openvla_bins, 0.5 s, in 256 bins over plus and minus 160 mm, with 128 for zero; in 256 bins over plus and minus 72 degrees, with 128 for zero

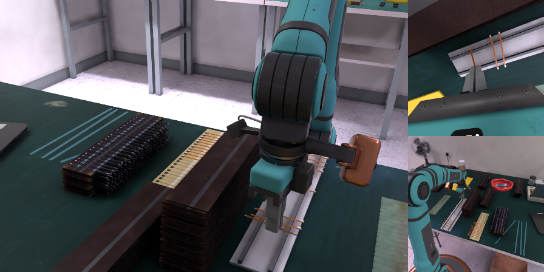R 110 134 638, -1 88 47, 53 -40 75, 2. Camera 470, 1 -88 -47

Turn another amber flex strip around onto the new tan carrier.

118 49 134 127 191 162 0
